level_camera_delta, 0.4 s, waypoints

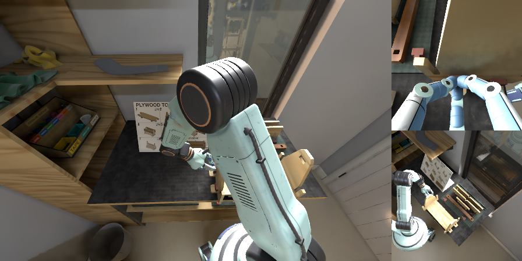R 78 598 338, 70 72 3, -32 35 -88, 0, tips 0 -6 147, 7 4 147, -6 4 148. Base. Camera 696, 0 72 70, 100 0 0

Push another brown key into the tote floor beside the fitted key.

R502499500499500504500t500506497i496498497m506496496 B500500500
